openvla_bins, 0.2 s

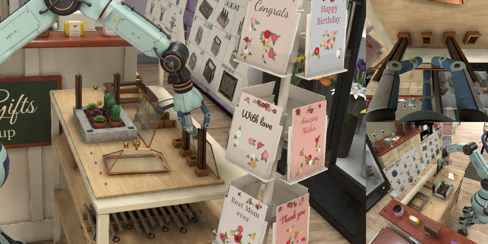R 41 29 1636, 26 85 47, 16 -52 84, 23, tips 0 -20 147, 17 10 147, -17 10 147. Base. Camera 1617, 7 -92 -38

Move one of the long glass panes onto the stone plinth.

128 128 128 128 128 128 24 128 132 128 125 126 128 132 126 128 128 128 128
